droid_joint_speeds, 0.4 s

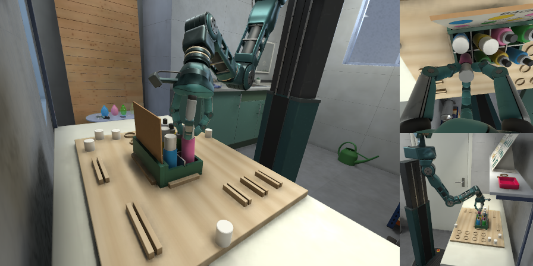R joints -37 23 98 20 -88 147, 435 305 997, 4 -4 -100, -28 -96 3, 23, tips 0 -20 152, 17 10 153, -16 10 152. Torso joints 790. Base. Camera 536 728 1158, -27 -89 -35, -96 27 8

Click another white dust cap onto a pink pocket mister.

[0.00, -0.02, 0.00, 0.00, 0.04, -0.02, 0.94, 0.000, -0.016, 0.014, 0.004, 0.002, 0.012, 0.004, -0.003, 0.010, 0.000, 0.000, 0.000, 0.000]
